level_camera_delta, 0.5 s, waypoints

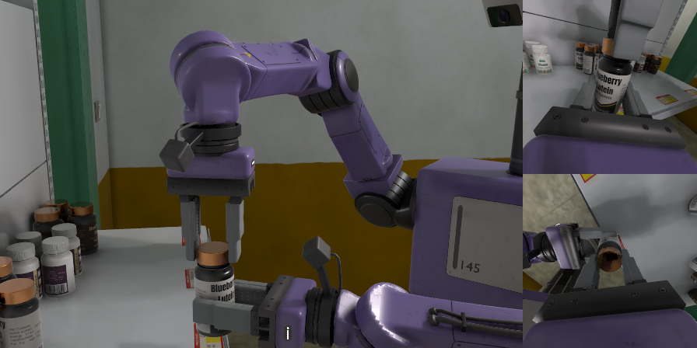R -56 227 583, 1 100 0, -99 1 12, 40. L -59 295 583, -96 0 27, 27 0 96, 47. Camera 1475, 0 22 97, 100 -1 0

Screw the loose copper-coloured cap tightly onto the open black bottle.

R500501499500610501490 L500499501500500500490
